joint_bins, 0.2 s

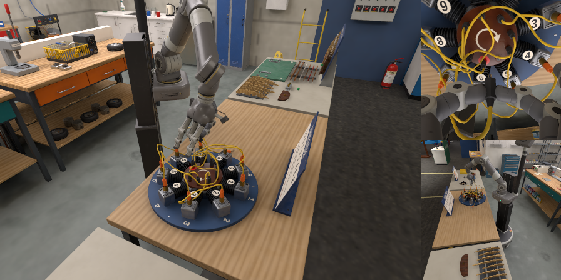R joints 57 36 -28 90 -12 78 29, 153 -550 1103, -14 11 -98, -74 -68 3, 8, tips 0 -17 158, 30 95 176, 0 14 160, -30 95 176. Torso joints 867. Base. Camera 65 -1372 1644, 13 82 -56, 99 -16 0

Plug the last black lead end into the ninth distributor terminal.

138 147 119 105 132 155 149 0 128 128 128 128 128 128 128 128 128 128 128 128 128 128 128 128
